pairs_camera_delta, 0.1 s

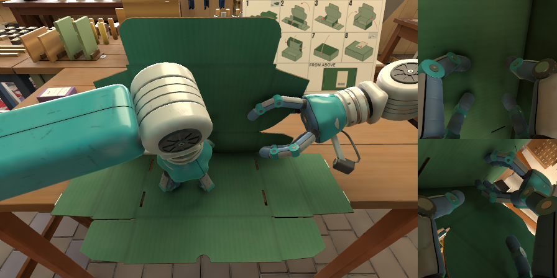R 94 -8 362, -92 30 26, -40 -69 -61, 72, tips 0 -42 123, 42 0 123, 0 43 123, -42 0 124. L -37 60 396, 0 41 91, -70 -65 29, 54, tips 0 34 123, 34 0 123, 0 -33 123, -35 0 123. Base. Head 0 42. Camera 334, 0 -74 -67

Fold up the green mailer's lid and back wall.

R: position x=+2 y=+21 z=-9 rotation rx=+8.0 ry=-2.5 rz=-2.8 grip=-1 thumb thumb_x=+0 thumb_y=+0 thumb_z=+0 index index_x=+0 index_y=+0 index_z=+0 middle middle_x=+0 middle_y=+0 middle_z=+0 ring ring_x=+6 ring_y=+0 ring_z=-1 | L: position x=-2 y=+7 z=+4 rotation rx=+7.5 ry=-0.4 rz=-0.4 grip=+4 thumb thumb_x=+0 thumb_y=+0 thumb_z=+0 index index_x=+0 index_y=+0 index_z=+1 middle middle_x=+0 middle_y=-4 middle_z=+2 ring ring_x=+0 ring_y=+0 ring_z=+0 | base forward=+0 left=+0 turn_left=+0.0
